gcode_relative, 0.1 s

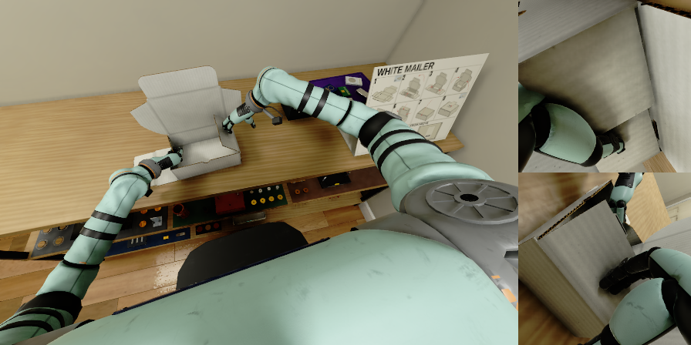R 505 -91 956, 26 -3 -97, 5 100 -1, 73, tips 13 -9 104, 17 75 106, 3 79 105. L 526 157 894, 90 1 -43, -1 100 0, 0, tips 13 -34 104, 18 -43 106, 6 -43 105. Base. Head -17 58. Camera 88 -22 1417, 44 -16 -88, -30 -95 2

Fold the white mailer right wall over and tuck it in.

T1 G91 G1 X0.6 Y4.4 Z-1.8 A0.1 B-0.6 C0.7 S65.0
T1 M100 (thumb) 0.0 4.6 0.5
T1 M100 (index) 0.0 -3.9 0.8
T1 M100 (middle) 0.0 -1.6 0.0
